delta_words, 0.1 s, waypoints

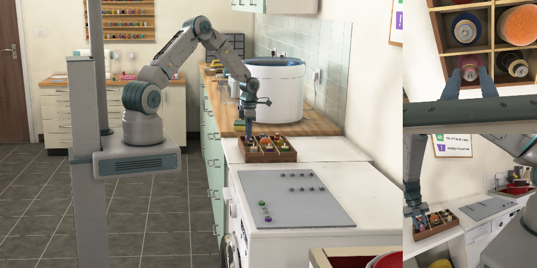R 207 560 2017, 0 100 0, 4 0 -100, 29. Base. Camera 624, 0 27 96, 100 0 0

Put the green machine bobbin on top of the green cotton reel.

R up 16 near 1 tipaway 0 B500500501
